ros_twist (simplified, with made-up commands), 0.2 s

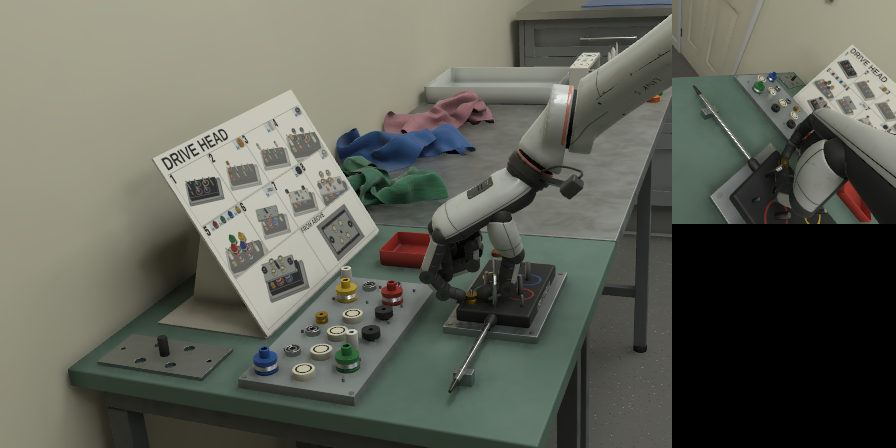R 449 -295 30, 4 -2 -100, 100 4 4, 5, tips 24 48 155, 26 83 156, 9 64 89, -14 60 80, -31 59 72. Base. Camera 444 875 599, 15 -93 -35, -99 -12 -9

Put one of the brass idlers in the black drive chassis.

twist: {linear: {x: 0.002, y: 0.002, z: 0.045}, angular: {x: 0.00, y: 0.00, z: 0.00}}
gripper: {position: 0.007}
thumb: {thumb_x: 0.000, thumb_y: -0.011, thumb_z: 0.001}
index: {index_x: 0.000, index_y: 0.010, index_z: 0.001}
middle: {middle_x: 0.000, middle_y: 0.000, middle_z: 0.000}
ring: {ring_x: 0.000, ring_y: 0.000, ring_z: 0.000}
little: {little_x: 0.000, little_y: 0.000, little_z: 0.000}
cmd_vel: {linear: {x: 0.000, y: 0.000}, angular: {z: 0.00}}
